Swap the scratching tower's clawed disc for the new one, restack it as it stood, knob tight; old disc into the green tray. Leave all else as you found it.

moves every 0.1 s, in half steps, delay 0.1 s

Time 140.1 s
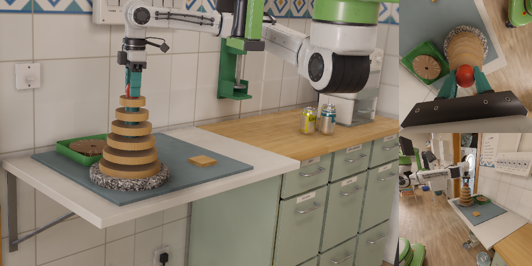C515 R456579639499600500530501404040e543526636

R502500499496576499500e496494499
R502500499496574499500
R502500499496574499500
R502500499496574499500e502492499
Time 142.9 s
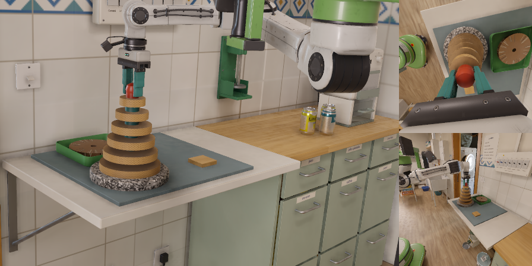C515 R456579639500600500432500573040e542518634

hold
R500498500500500500500
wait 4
R501498498500514500500
R501498498500528500500
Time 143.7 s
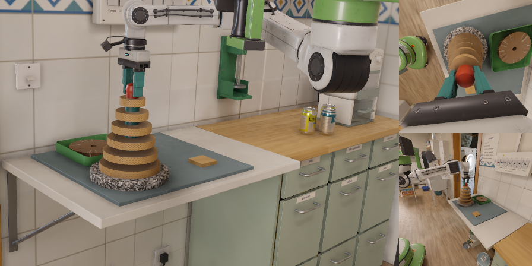C515 R456579639500600500435500576040e542518634

R500498500500536500500
R500498500500536500500
R500498500500524500500
hold
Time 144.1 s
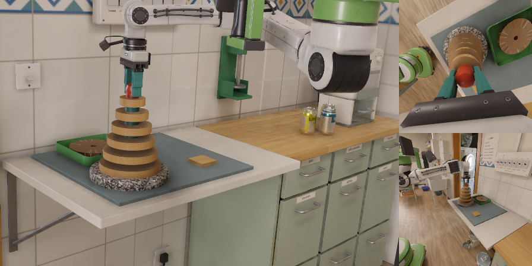C515 R456579639500600500452500588040e542517634

R500498500500504500500
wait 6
R500498500500504500512
hold
hold
R500498500500502500500
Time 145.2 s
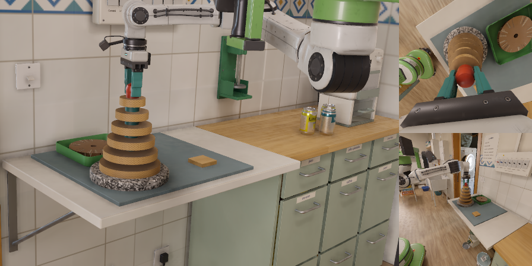C515 R456579639500600500453500588040e542517634

R501498498
hold
R500492500500500500528
R500480500
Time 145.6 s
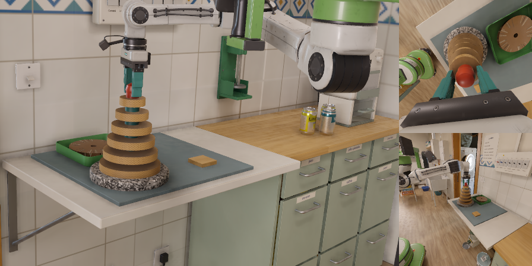C515 R456579639500600500453500588052e542517634

R501462498e500476494
R501444498e501466490
R505440504e505466491
R514446510
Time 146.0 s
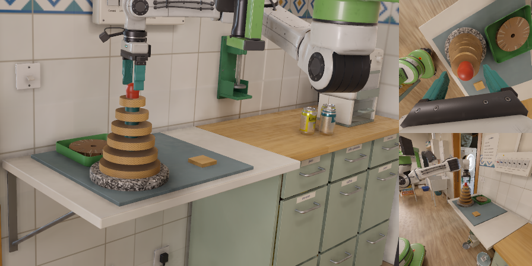C515 R456570639500600500453500588080e542511632

R529462521
R547480534
R562496546
R572500556e566496523
